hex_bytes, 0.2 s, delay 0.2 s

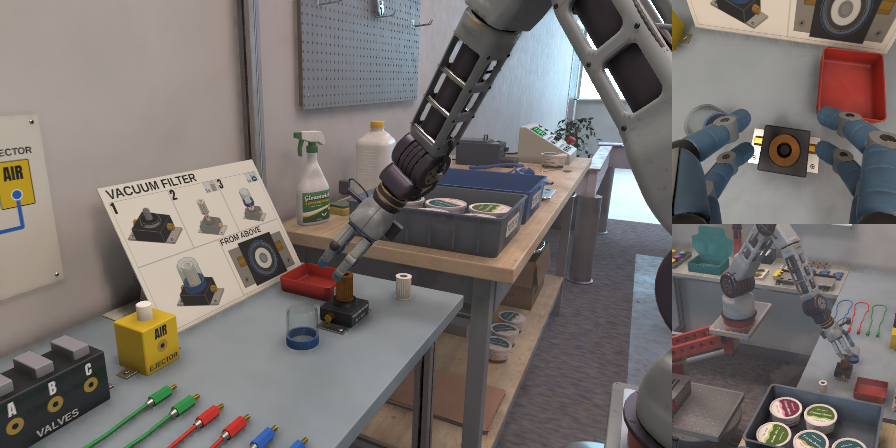R 4 330 918, -56 80 22, 36 0 93, 60, tips 18 -38 146, 18 38 146, -18 39 146, -18 -38 147. Camera 451, 0 27 96, 100 1 0

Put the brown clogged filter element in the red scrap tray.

78F80887E80080080099480384F8078007B48008007B27FF80084C7F2
